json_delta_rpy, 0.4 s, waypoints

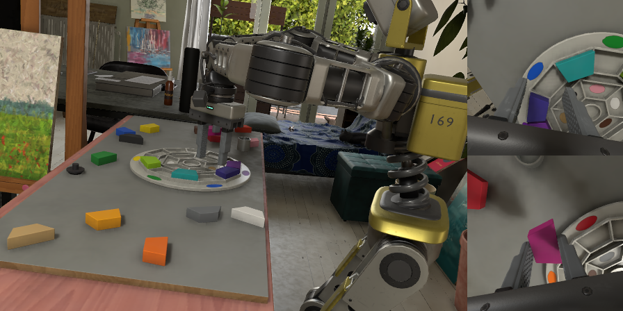R 481 15 984, 0 0 -100, -84 54 -1, 33. L 365 264 984, 0 0 -100, 97 -25 0, 48. Base. Camera 0 1116 1266, 33 -90 -29, -92 -38 12

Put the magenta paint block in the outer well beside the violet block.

{"right": {"position": {"x": -38.3, "y": 37.0, "z": 0.4}, "rotation": {"roll": -0.1, "pitch": 0.2, "yaw": 32.4}, "grip": 0.28}, "left": {"position": {"x": 24.8, "y": 108.3, "z": 0.3}, "rotation": {"roll": 0.1, "pitch": 0.2, "yaw": -7.2}}}
